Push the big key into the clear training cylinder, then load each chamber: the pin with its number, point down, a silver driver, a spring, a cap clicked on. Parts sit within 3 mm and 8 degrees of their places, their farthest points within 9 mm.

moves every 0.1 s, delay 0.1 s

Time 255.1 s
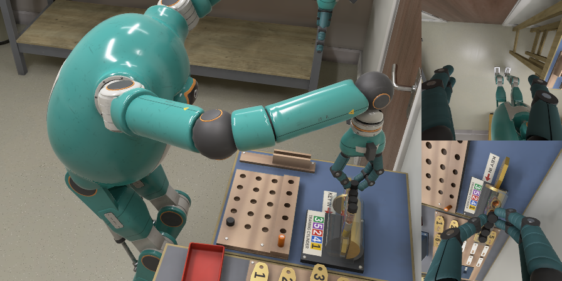C540 R573706454502600500599498517011t500485645i512513646m488513646e501666446 L576693589500600501478501403126t500575645i512426647m488426647e540658651

R500504500
R500504500
R500504500
hold
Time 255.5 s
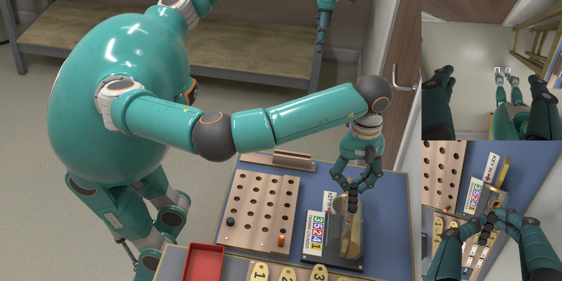C540 R573707454502600500599498517011t500485644i512513646m488513646e501667445 L576693589500600501478501403126t500575645i512426647m488426647e540658651

R500500500
hold
hold
hold
hold
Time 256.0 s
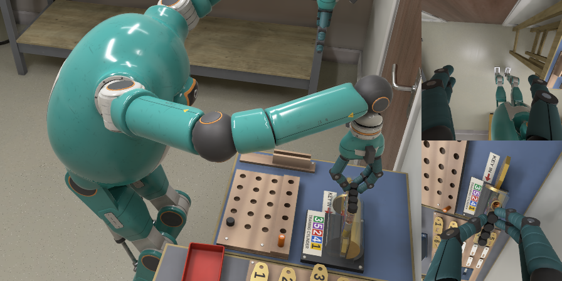C540 R573707454502600500599498517011t500485644i512513646m488513646e501667445 L576693589500600501478501403126t500575645i512426647m488426647e540658651

hold
Rt500504499m500497499
Rt500502500i500498500m500499500
Rt500499500i500501500m500501500
Rt500498500i500502500m500502500
Rt500497500i500503500m500503500
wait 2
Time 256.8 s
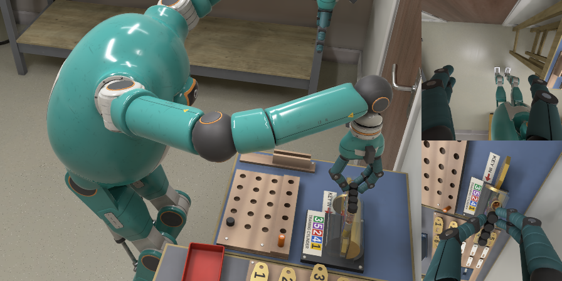C540 R573707454502600500599498517017t500482645i512515646m488516646e501667445 L576693589500600501478501403126t500575645i512426647m488426647e540658651

Rt500501500
hold
R502495500500500499500i500501500
R503489500500500498500
R507485502500500498500t500499500i500503500m500502500
R511487503501500497500i500502500
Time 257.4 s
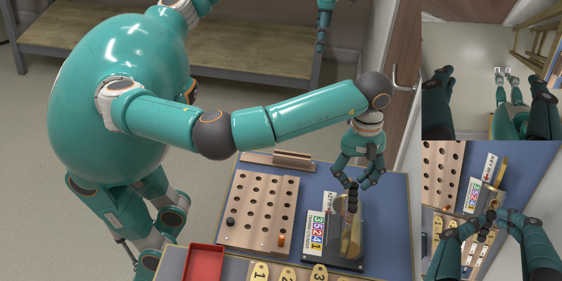C540 R576703455504600501598496517018t500482645i512517646m488517646e501665447 L576693589500600501478501403126t500575645i512426647m488426647e540658651

R511494503
R509501501500500498500t500499500i500501500
R505503501t500499501
hold
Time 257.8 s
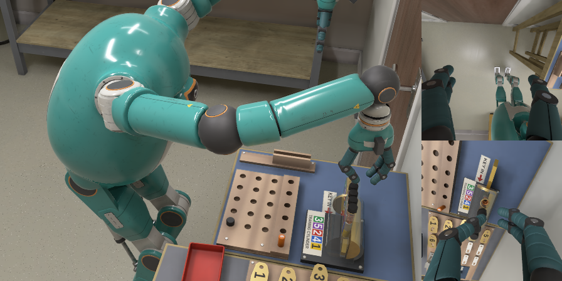C540 R579703455507600501598493517020t500482645i512518646m488518646e504665449 L576693589500600501478501403126t500575645i512426647m488426647e540658651

hold
Rt500499500
hold
R500503500
R500506500
R500507500
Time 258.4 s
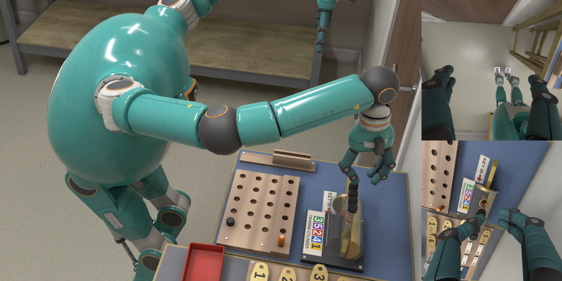C540 R579704455507600501598493517021t500480645i512518646m488518646e503666449 L576693589500600501478501403126t500575645i512426647m488426647e540658651

R501509500
R501511500
R502513500
R502513500t500498502
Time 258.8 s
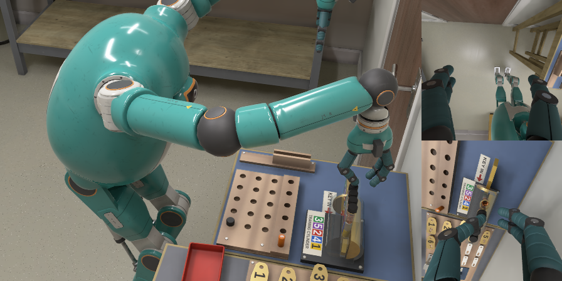C540 R578704455507600501598493517019t500482644i512518646m488518646e503666448 L575693589500600501478501403126t500575645i512426647m488426647e540658651

R503513500
Rt500496503
hold
Rt500495504
R503506500t500494504
R503498500t500494504
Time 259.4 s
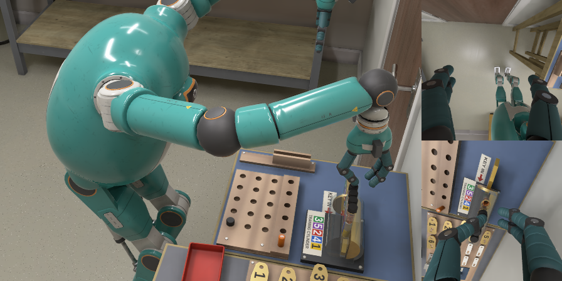C540 R578704455506600501598494517019t500483645i512518646m488518646e504666449 L575693589500600501478501403126t500575645i512426647m488426647e540658651

R499493500
R492490500t500495502
R477490501t500500499
R464493502t500502498e470495475
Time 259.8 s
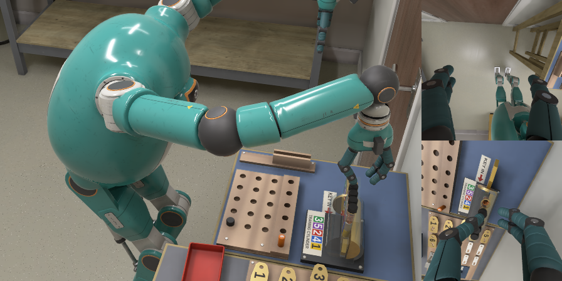C540 R576701455507600501598493517024t500477648i512518646m488518646e500665446 L576693589500600501478501403126t500575645i512426647m488426647e540658651

R454499501500500501500t500503498e461496471
R448504501e458497472
R446509502500500502500
R447511502501500502500t500501500
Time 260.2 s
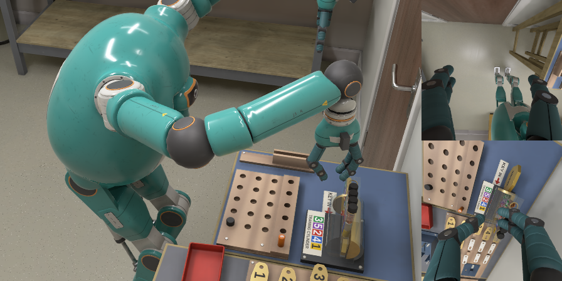C540 R556701456506600500598494517022t500480646i512518646m488518646e482664434 L576693589500600501478501403126t500575645i512426647m488426647e540659651

R448514502501500502500
R448518502500500503500
R450521502
R452525502
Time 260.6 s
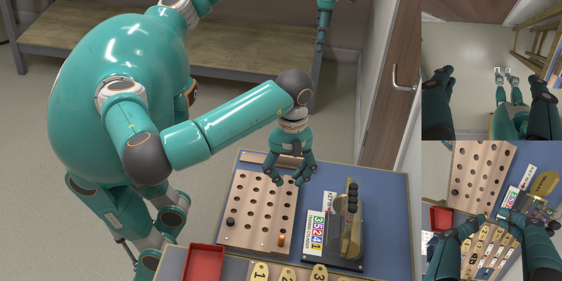C540 R534708457504600500598496517021t500480646i512518646m488518646e463666427 L576693589500600501478501403126t500575645i512426647m488426647e540658651

R454530502501500502500
R458534502
R465537502500500502500
R474539501500500502500
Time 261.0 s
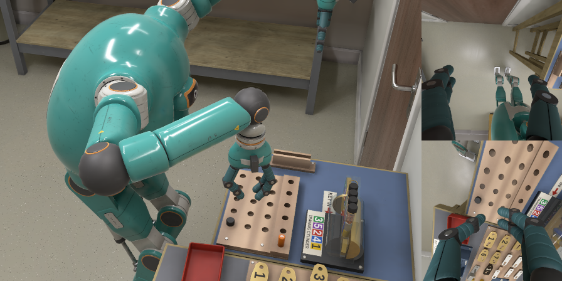C540 R515721458502600500599498517021t500480646i512518646m488518646e446668424 L576693589500600501478501403126t500575645i512426647m488426647e540658651

R484535501
R493528500
R498517500
R500508500
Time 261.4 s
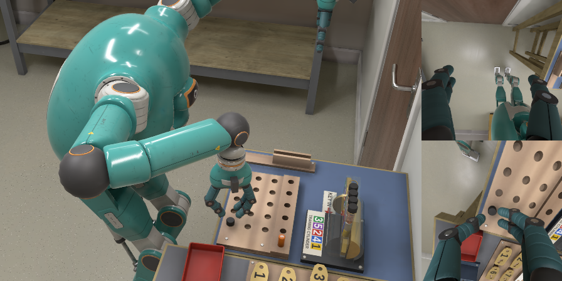C540 R509735459501600500599499517021t500480646i512518646m488518646e442669424 L576693589500600501478501403126t500575645i512426647m488426647e540658651

R500502500
hold
hold
R500505500
R500509500t500501500
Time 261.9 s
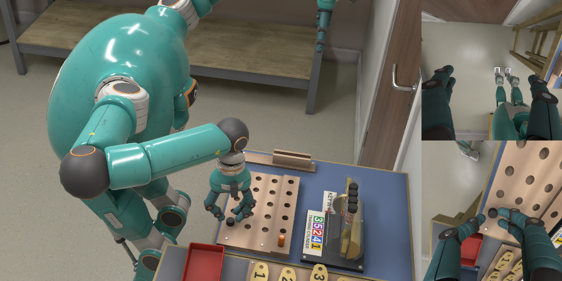C540 R509736459501600500599499517021t500480646i512518646m488518646e443670424 L576693589500600501478501403126t500575645i512426647m488426647e540658651

R500511500t500504498i500498499m500498499
R500509500t500504500i500497500m500497500
R500506500t500505500i500496500m500496500
R500503501i500496501m500496501
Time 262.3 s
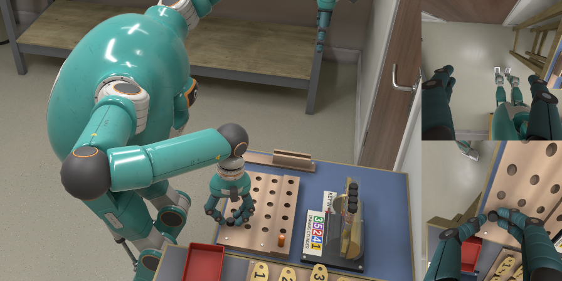C540 R509740459501600500599499517015t500484645i512516646m488516646e443670424 L576693589500600501478501403126t500575645i512426647m488426647e540658651

R500503500t500504500i500496500m500496500
Rt500505500i500498500m500501500
Rt500501500m500498500
R501502500t500503499i500496499m500496499
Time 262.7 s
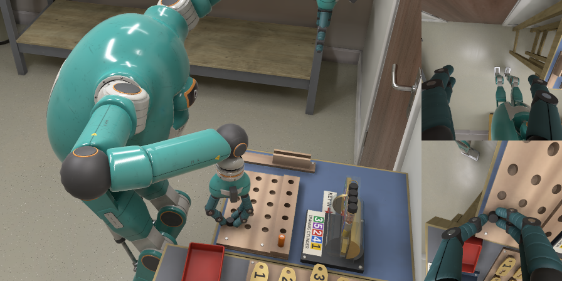C540 R508740459501600500599499517013t500485646i512515647m488515647e443670424 L576693589500600501478501403126t500575645i512426647m488426647e540658651

R501497500t500505498i500494498m500493498
R502489500
R505476500t500507497
R509466500
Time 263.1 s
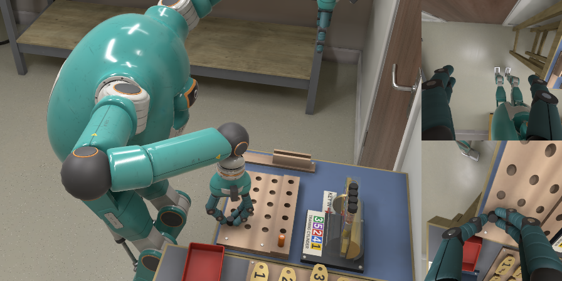C540 R509737459501600500599499517011t500485646i512513647m488513647e443670424 L576693589500600501478501403126t500575645i512426647m488426647e540658651

R519459500
R528456501t500506498e528493502
R536458501
R542462501
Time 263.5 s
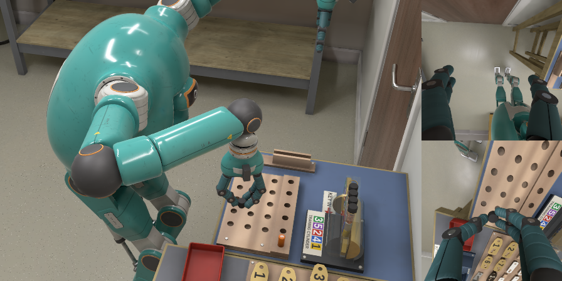C540 R518719459501600501599499517011t500486645i512513647m488513647e454667425 L576693589500600501478501403126t500575645i512426647m488426647e540658651

R545468501
R548472501
R551476501499500499500
R553480501
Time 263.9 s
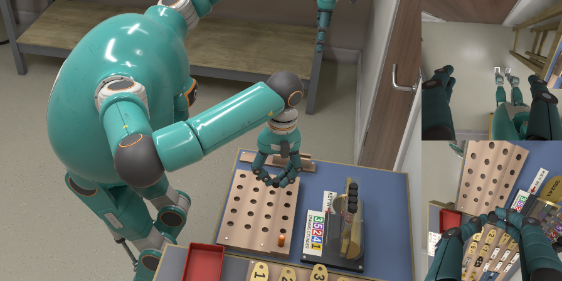C540 R538705459500600501599499517011t500486645i512513647m488513647e474665430 L576693589500600501478501403126t500575645i512426647m488426647e540658651

R554484501
R554489501500500499500e546495528
R553496501e542496530
R549502500
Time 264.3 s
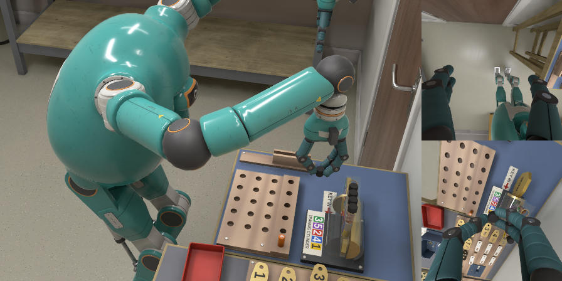C540 R564699459501600501599499517011t500486645i512513647m488513647e494663442 L576693589500600501478501403126t500575645i512426647m488426647e540658651

R535510500
R521517499
R509513499
R502506499
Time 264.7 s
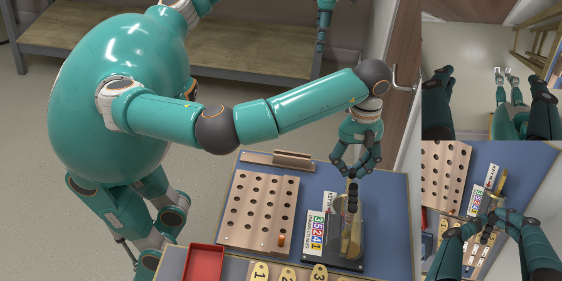C540 R574704459501600501599499517010t500486645i512513647m488513647e503665448 L576693589500600501478501403126t500575645i512426647m488426647e540658651

hold
hold
hold
R501501500
R500503500
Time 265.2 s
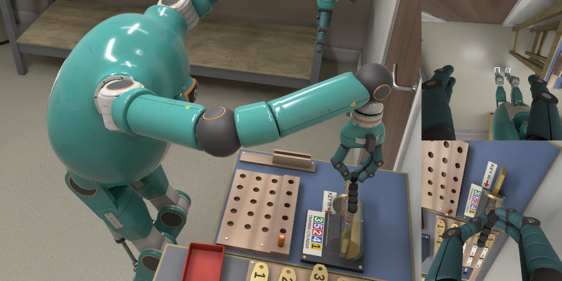C540 R574704459502600501599498517010t500486645i512513647m488513647e502666448 L576693589500600501478501403126t500575645i512426647m488426647e540658651

R500504500
R500504500
R500504500
R500505500
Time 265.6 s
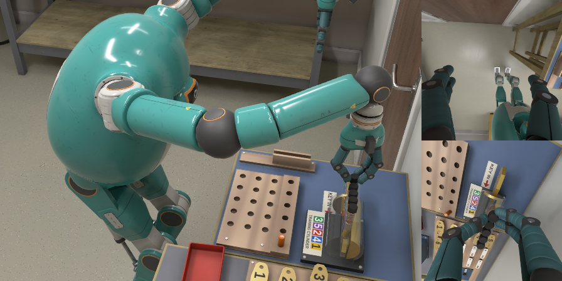C540 R574706459502600501599498517010t500486645i512513647m488513647e502666447 L576693589500600501478501403126t500575645i512426647m488426647e540658651

R500505500
R500504500
R500503500
hold
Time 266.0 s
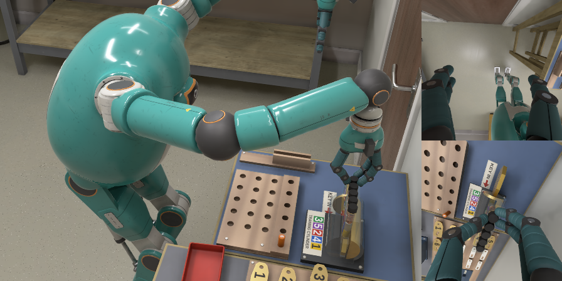C540 R574707459502600501599498517010t500486645i512513647m488513646e502667447 L576693589500600501478501403126t500575645i512426647m488426647e540658651

R500500500
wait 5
Rm500496499
Rt500502499i500498499m500498499
Rt500499500i500501500m500501500
Rt500498500i500502500m500502500
Rt500497500i500503500m500503500
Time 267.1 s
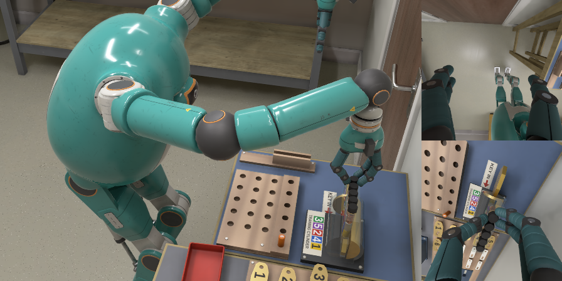C540 R574707459502600501599498517012t500485645i512514647m488514647e502667447 L576693589500600501478501403126t500575645i512426647m488426647e540658651

Rt500496500i500504500m500504500
Rt500497500
hold
Rt500499500
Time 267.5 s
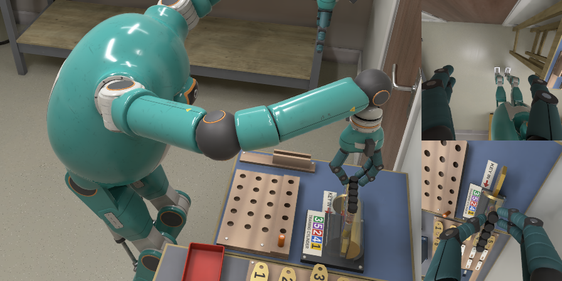C540 R574707459502600501599498517020t500481645i512518647m488518647e502667447 L576693589500600501478501403126t500575645i512426647m488426647e540658651

R501495500500500499500m500501500
R502489501500500498500
R506486502500500498500
R511487502500500497500
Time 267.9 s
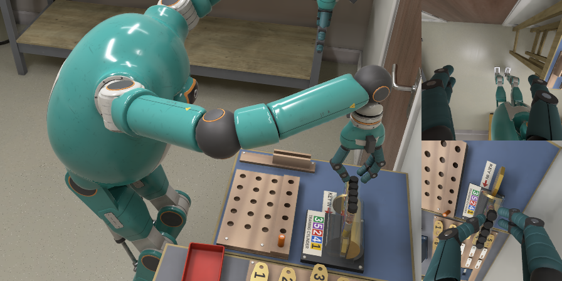C540 R576704459504600501598496517021t500481645i512519647m488518647e503666448 L576693589500600501478501403126t500575645i512426647m488426647e540658651

R512494503501500497500
R510501502
R506504501500500499500
hold
